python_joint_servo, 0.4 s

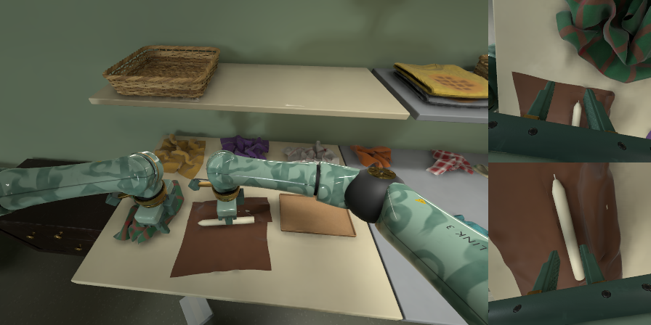R joints 74 -3 -93 75 100 -99 11, 420 82 879, 0 0 -100, 99 16 0, 32. L joints 69 58 -86 123 98 -98 6, 370 244 908, 1 -1 -100, 100 1 1, 44. Torso joints 368. Base. Head 6 46. Camera 136 8 1406, 69 7 -72, 10 -100 0
right.servo_j([1.295, -0.059, -1.629, 1.304, 1.747, -1.729, 0.197])
right.gripper.move(0.032)
left.servo_j([1.209, 1.016, -1.502, 2.140, 1.708, -1.708, 0.099])
left.gripper.move(0.044)
torso.move(0.368)
base.move(0.000, 0.000, 0.000)
head.move(0.098, 0.800)

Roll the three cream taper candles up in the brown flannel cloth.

right.servo_j([1.325, 0.099, -1.630, 1.477, 1.778, -1.746, 0.265])
right.gripper.move(0.035)
left.servo_j([1.207, 0.967, -1.505, 2.099, 1.700, -1.710, 0.109])
